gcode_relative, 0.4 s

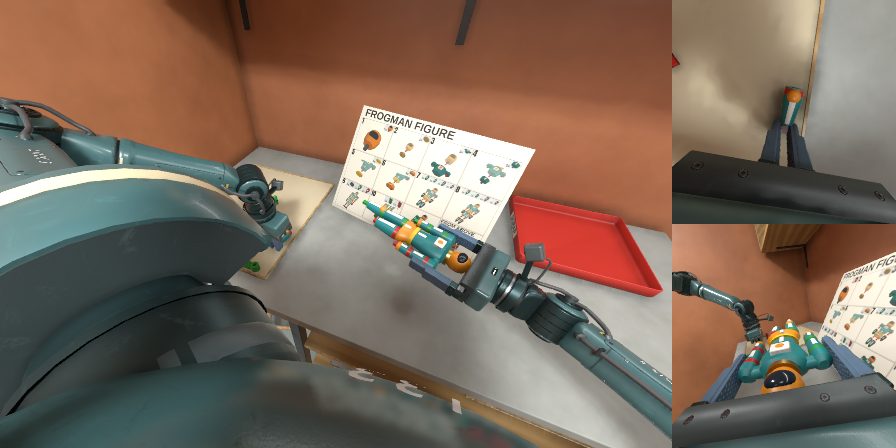R 437 174 156, -10 99 6, 99 10 1, 102. L 277 496 19, 12 4 -99, 28 -96 0, 10. Base. Head 47 44. Camera 86 60 526, 49 53 -69, 73 -68 0

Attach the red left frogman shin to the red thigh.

T1 G91 G1 X0.0 Y0.0 Z0.0 A0.0 B0.0 C0.0 S91.6
T2 G91 G1 X0.1 Y0.2 Z5.1 A0.0 B0.0 C0.0 S0.0
